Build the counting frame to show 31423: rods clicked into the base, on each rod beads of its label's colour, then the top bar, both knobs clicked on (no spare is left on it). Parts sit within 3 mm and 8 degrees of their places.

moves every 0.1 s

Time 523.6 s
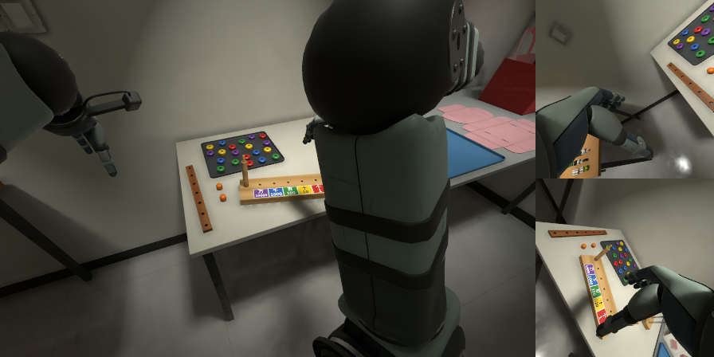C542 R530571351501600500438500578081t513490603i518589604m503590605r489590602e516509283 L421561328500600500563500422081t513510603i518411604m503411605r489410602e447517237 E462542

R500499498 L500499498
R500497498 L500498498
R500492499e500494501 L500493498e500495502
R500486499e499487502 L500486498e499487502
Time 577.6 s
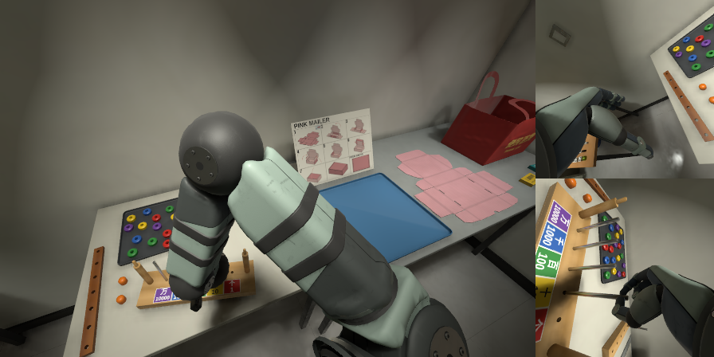C542 R459640324520589542419490558000t515529591i516545592m506538555r491535548e487535294 L366600274500600500572500431081t513510603i518411604m503411605r489410602e407520197 E462542

R501503500
R501503499e500505505
R501503499e501506508
R501502500e502506510
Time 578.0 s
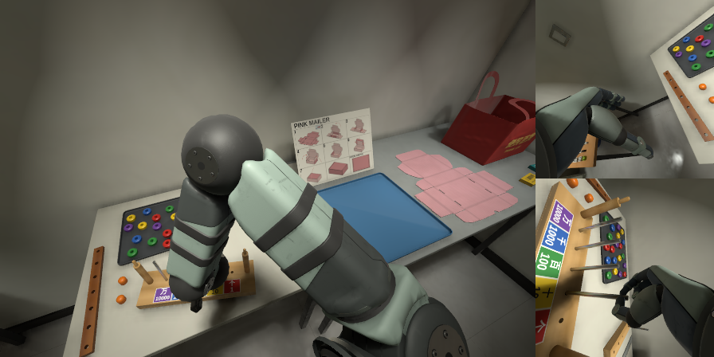C542 R459641323519589542419490558000t515529591i516545592m506538555r491535548e487536295 L366600274500600500572500431081t513510603i518411604m503411605r489410602e407520197 E462542

R502502500e501506509
R502502500e501505506
hold
hold
R501499499
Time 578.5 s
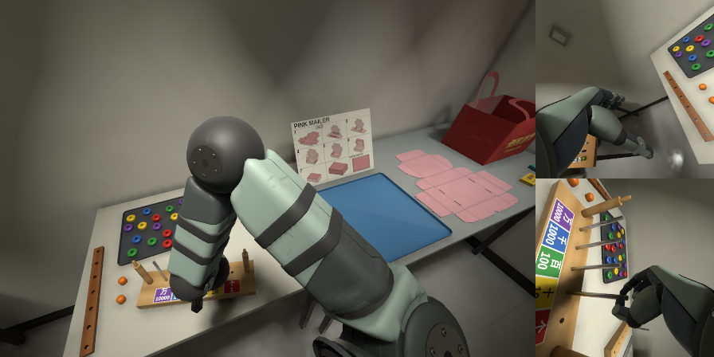C542 R459641324519589542419490558000t515529591i516545592m506538555r491535548e487538298 L366600274500600500572500431081t513510603i518411604m503411605r489410602e407520197 E462542

hold
hold
R501504498
R500508496
R500510497
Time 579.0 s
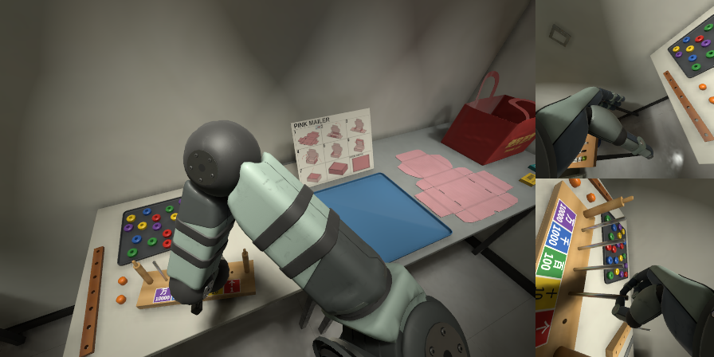C542 R458643323519589542419490558000t515529591i516545592m506538555r491535548e486539297 L366600274500600500572500431081t513510603i518411604m503411605r489410602e407520197 E462542

R501510499
R502510500e497511506
R502511499i501495497r500500501e498514509
R502512500e498515510
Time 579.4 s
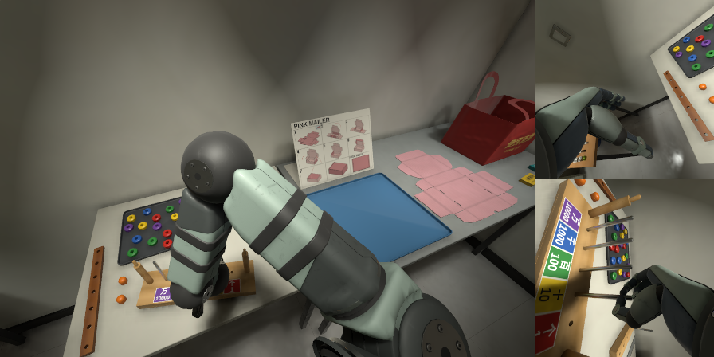C542 R458647323519588542419490558000t514529590i516545592m506538555r491535548e484544299 L366600274500600500572500431081t513510603i518411604m503411605r489410602e407520198 E462542

R502512500t501505498i501494496m500500499r500501500e499515510
R502511500t502506498i501494496r500501499
Rt501508497i501494497m500499501r500501498
R503506500t501509497i501493497
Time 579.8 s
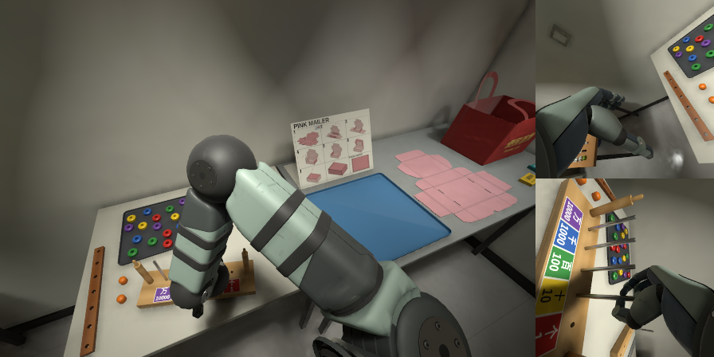C542 R457648324519588543419489558001t514528590i516544591m505539552r491536548e484546302 L366600274500600500572500431081t513510603i518411604m503411605r489410602e406520199 E462542

R503502500m500499501
hold
R503502500
hold
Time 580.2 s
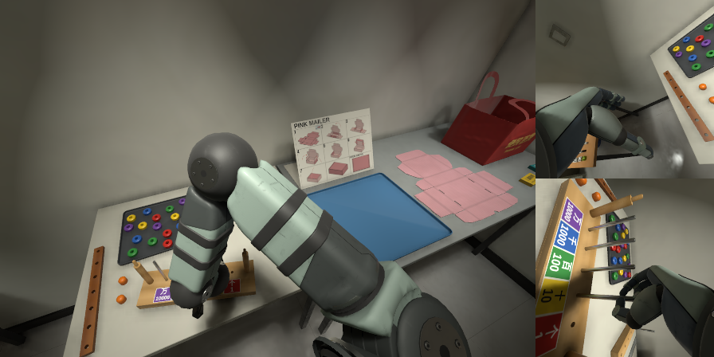C542 R458648323519589542419490558000t514528591i516544592m505538552r491536547e485545301 L366600274500600500572500431081t513510603i518411604m503411605r489410602e407520198 E462542

hold
R503500500
R503498500t502507497i501495497
Ri501496497
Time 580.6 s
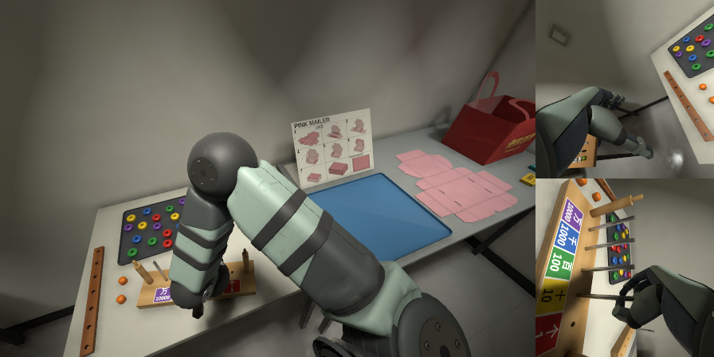C542 R458647322519589542419490558000t514529591i516544592m505538552r491536547e485545301 L366600274500600500572500431081t513510603i518411604m503411605r489410602e407520197 E462542

Rt501505497
R502498500m500499501
Rt500504498i500496497r500499501
R502496500t500503499i500497498m500500501
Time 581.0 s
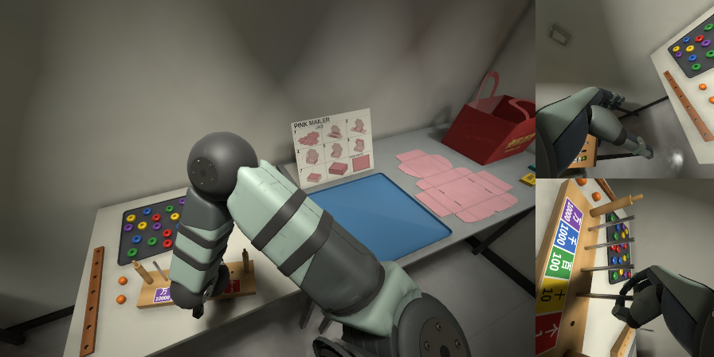C542 R458647322519589542419490558000t515529591i516545592m505537553r491536547e485545301 L366600274500600500572500431081t513510603i518411604m503411605r489410602e407520197 E462542

R502485500t500501500i500499500m500501500r500500501
R502474502t500499500i501500500r500501499
R504473510i501501500
R508480521
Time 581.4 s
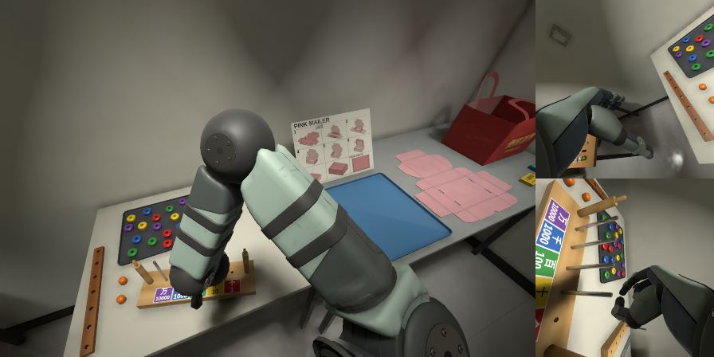C542 R459638326519589542419490558001t515528591i517545592m505538553r491536547e491537301 L366600274500600500572500431081t513510603i518411604m503411605r489410602e407520198 E462542

R512487535500501500500t500496500i499507500m500499504r500498503
R514491546500502500500t499493501i498510500m500498506r500497505
R516493551500502500500t499495500m500499506r500498506e543500531
R517494552500502500500t500499499i499504499m500500505r500499505
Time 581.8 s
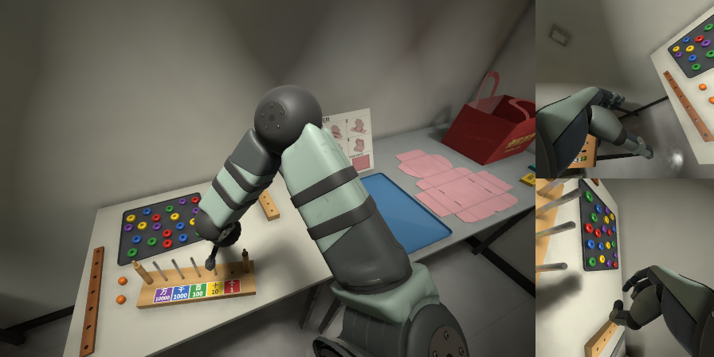C542 R465634345521589542421490560011t514523591i515555592m505537559r491534552e507534312 L366600274500600500572500431081t513510603i518411604m503411605r489410602e407520197 E462542

R518495551500502500500t500501499
R517496551500502500500i499500500m500500502r500500502
R516497551500503500500
R517498551500503500500m500500501
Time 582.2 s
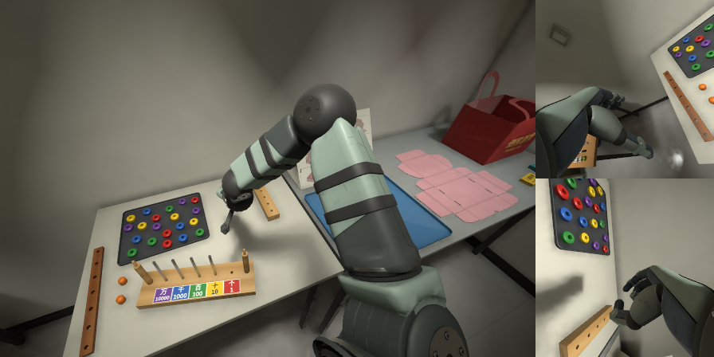C542 R471633368523589540423491563010t514524590i514555592m505537562r491533555e520536320 L366600274500600500572500431081t513510603i518411604m503411605r489410602e407520197 E462542

R517498551500502500500
R517498551500502501500
R516499551500503501500
R516500551501503500500
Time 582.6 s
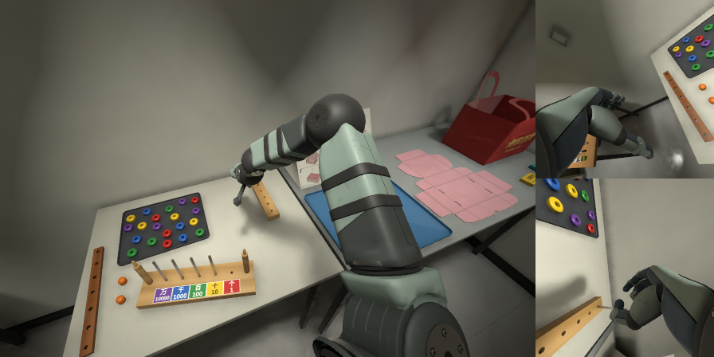C542 R478632390524589539426491566010t514524590i514555592m505537562r491534555e526541324 L366600274500600500572500431081t513510603i518411604m503411605r489410602e407520197 E462542

R517500551501502500500
R517501551500502500500
R517502550500502500500
R516504549
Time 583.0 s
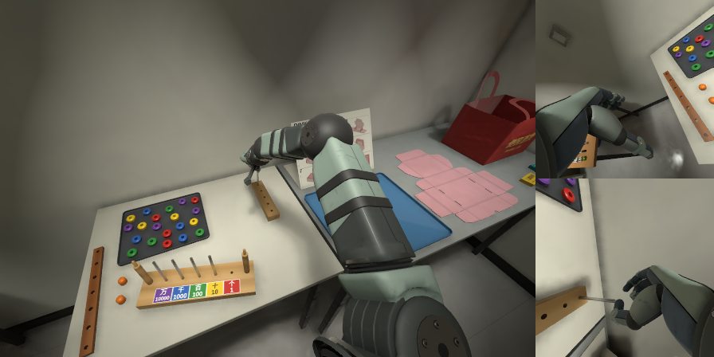C542 R484633413525589538427491568010t514524590i514555592m505537562r491534555e526551328 L366600274500600500572500431081t513510603i518411604m503411605r489410602e407520197 E462542

R514506541
R511508529
R506505515
hold
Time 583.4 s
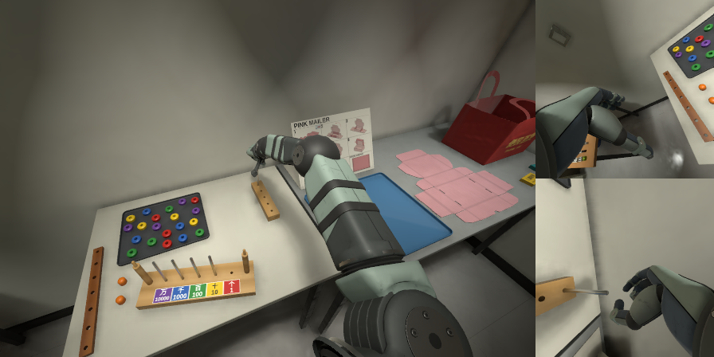C542 R488637423525589538427491568010t514524590i514555592m505537562r491534555e523564331 L366600273500600499572500431081t513510603i518411604m503411605r489410602e407520196 E462542

hold
hold
hold
hold
R500499499
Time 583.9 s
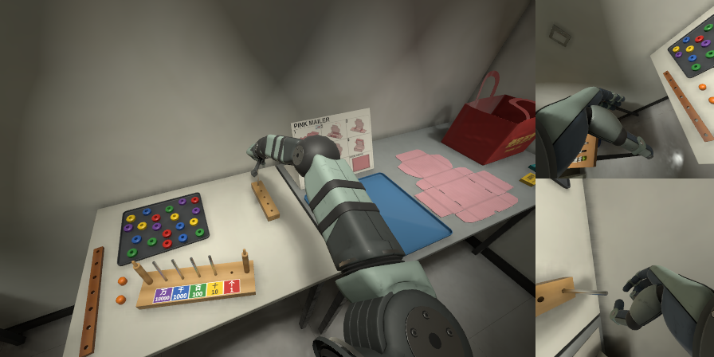C542 R488636423525589539427491568010t514524590i514555592m505537562r491534555e523564331 L366600273500600500572500431081t513510603i518411604m503411605r489410602e407520197 E462542

R499499498
hold
hold
hold
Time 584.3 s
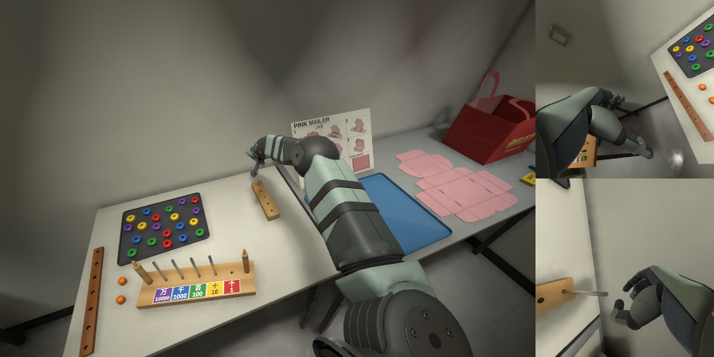C542 R487636423525589539427491568010t514524590i514555592m505537562r491534555e523564331 L366600273500600500572500431081t513510603i518411604m503411605r489410602e407520197 E462542

R500508498
R499517497
R499520497
R500518498t500501500i500498499
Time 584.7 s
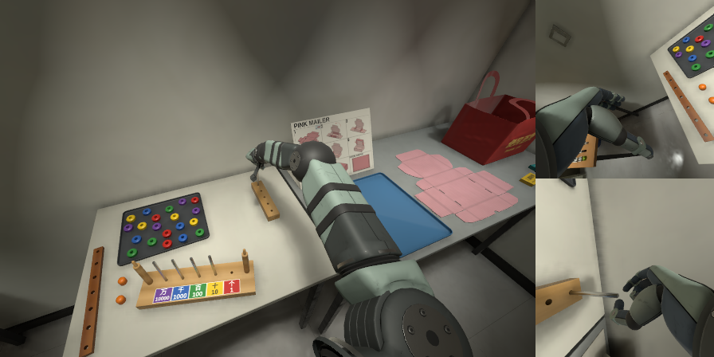C542 R487642423525589538427491568010t514524590i514555592m505537562r491534555e522568332 L366600273500600500572500431081t513510603i518411604m503411605r489410602e407520197 E462542

R500511499t501505501i501495500
R500504498t500504500
Rt500503500i500495500
R501499498t500502500i501495500
